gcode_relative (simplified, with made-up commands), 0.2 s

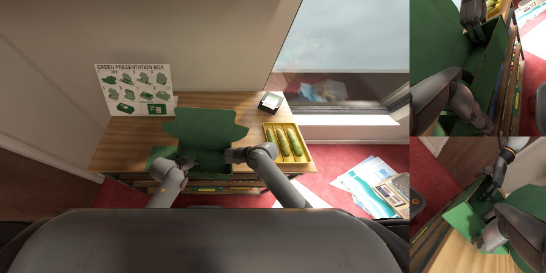R 378 -125 841, 29 -2 -96, 8 100 0, 5, tips 17 33 122, 24 55 123, 6 55 122, -14 43 55. L 331 84 822, -2 9 -100, -73 68 7, 96, tips 17 12 122, 29 -106 123, 6 -108 124, -13 -40 67. Base. Head 0 58. Camera 113 0 1491, 53 0 -85, 0 -100 0

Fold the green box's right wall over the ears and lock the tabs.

T1 G91 G1 X0.3 Y0.4 Z-2.7 A-1.3 B0.2 C0.0 S0.0
T1 M100 (thumb) -0.4 -1.2 0.3
T1 M100 (middle) 0.0 1.5 1.1
T2 M100 (middle) 0.0 0.9 -0.1
